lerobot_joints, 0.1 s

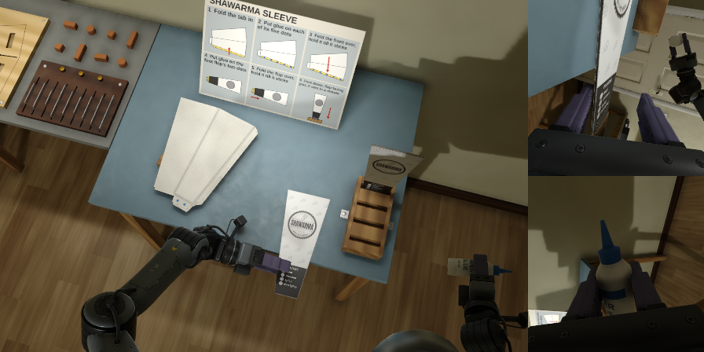R joints 0 74 -61 128 55 -56 -58, 410 -407 916, 78 -32 -54, -61 -14 -78, 39. L joints 56 30 -102 60 -24 58 -64, 444 52 806, -27 -92 -29, -8 -28 96, 60. Torso joints 457. Base. Camera 214 98 2091, 35 -1 -94, -3 -100 0
{"right_j1.pos": 0.4, "right_j2.pos": 74.4, "right_j3.pos": -60.7, "right_j4.pos": 128.0, "right_j5.pos": 55.4, "right_j6.pos": -56.1, "right_j7.pos": -57.6, "right_grip.pos": 41, "left_j1.pos": 55.9, "left_j2.pos": 29.6, "left_j3.pos": -102.3, "left_j4.pos": 60.5, "left_j5.pos": -24.5, "left_j6.pos": 58.2, "left_j7.pos": -63.8, "left_grip.pos": 64, "t1.pos": 457.4, "forward.pos": 0.0, "left.pos": 0.0, "turn_left.pos": 0.0}

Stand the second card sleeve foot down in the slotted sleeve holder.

{"right_j1.pos": 0.4, "right_j2.pos": 74.4, "right_j3.pos": -60.7, "right_j4.pos": 128.0, "right_j5.pos": 55.3, "right_j6.pos": -56.0, "right_j7.pos": -57.5, "right_grip.pos": 1, "left_j1.pos": 54.7, "left_j2.pos": 28.3, "left_j3.pos": -101.8, "left_j4.pos": 58.7, "left_j5.pos": -23.6, "left_j6.pos": 59.8, "left_j7.pos": -63.9, "left_grip.pos": 64, "t1.pos": 457.5, "forward.pos": 0.1, "left.pos": 0.0, "turn_left.pos": 0.0}
